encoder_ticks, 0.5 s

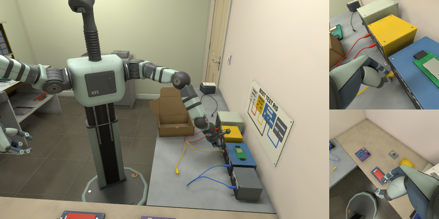R joints 150 50 30 87 54 -52 -18, 483 -299 384, -37 65 -67, 81 -13 -57, 13, tips 12 22 104, 12 59 105, 5 36 62, -8 34 56. L joints 96 28 11 62 46 -16 113, 501 532 50, 48 27 -84, 81 -50 30, 2, tips 12 -28 105, 14 -48 106, 6 -38 54, -8 -36 48. Torso joints 807. Base. Camera 1107 -145 788, -77 40 -49, 46 89 1
3757,2614,2393,3036,2659,1461,1844,13,12,22,104,12,59,105,5,36,62,-8,34,56,3143,2370,2171,2753,2573,1863,3339,2,12,-28,105,14,-48,106,6,-38,54,-8,-36,48,807,0,0,2048

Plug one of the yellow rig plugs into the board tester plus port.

3754,2612,2394,3034,2658,1461,1845,13,12,22,104,12,59,105,5,36,62,-8,34,56,3123,2362,2167,2708,2566,1839,3327,0,17,-56,92,19,-19,90,6,-37,54,-8,-36,48,807,0,0,2048
